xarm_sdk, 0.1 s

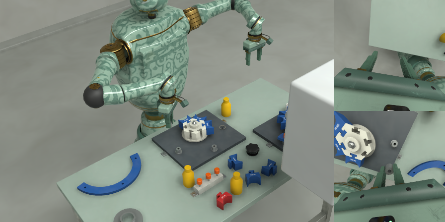R 366 -213 131, -1 -1 -100, 46 -89 1, 21. L 332 409 149, 0 -1 -100, -13 -99 1, 64. Base. Camera 1457 -1113 1244, -62 51 -59, 68 73 -8
right.set_servo_cartesian([365.6, -213.2, 131.4, 179.5, 0.7, 27.3])
right.set_gripper_position(160)
left.set_servo_cartesian([331.7, 409.5, 148.9, 179.3, -0.1, -7.6])
left.set_gripper_position(493)
base.move(0.0, 0.0, 0.0)

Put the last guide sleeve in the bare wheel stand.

right.set_servo_cartesian([389.4, -149.4, 132.0, 179.8, 0.2, 27.4])
right.set_gripper_position(4)
left.set_servo_cartesian([331.5, 409.6, 149.0, 179.2, -0.1, -7.6])
base.move(-0.1, -0.2, 0.0)
